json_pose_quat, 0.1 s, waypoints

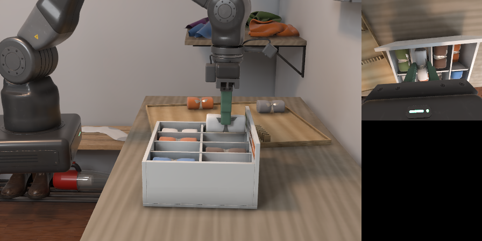R 531 -269 135, -1 0 -100, -13 -99 0, 28. Base. Camera 363 -1267 419, 7 96 -28, 100 -7 0
{"arm": {"position": [0.531, -0.269, 0.135], "rotation": [0.001, 0.998, -0.065, -0.003], "gripper": 0.028}, "base": [0.000, 0.000, 0.000]}

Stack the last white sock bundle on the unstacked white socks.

{"arm": {"position": [0.531, -0.269, 0.095], "rotation": [0.001, 0.998, -0.065, -0.002], "gripper": 0.015}, "base": [0.000, 0.001, 0.000]}
